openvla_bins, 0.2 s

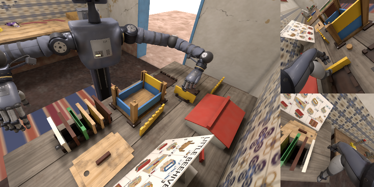R -439 83 494, -4 74 67, 49 60 -63, 96, tips 15 -12 123, 21 106 124, 4 106 125, -13 107 122, -28 104 102. L 309 -35 857, -4 74 68, 71 -45 54, 22, tips 15 -28 124, 24 -65 125, 6 -65 125, -10 -40 66, -21 -39 60. Base. Camera 635, 4 -74 -67

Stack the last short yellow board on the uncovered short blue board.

128 128 128 128 128 128 255 128 128 128 128 128 128 128 128 128 128 128 128 128 128 128 127 138 137 128 128 128 57 128 128 128 128 128 128 128 128 128 128 128 128 128 128 128 128 128 128
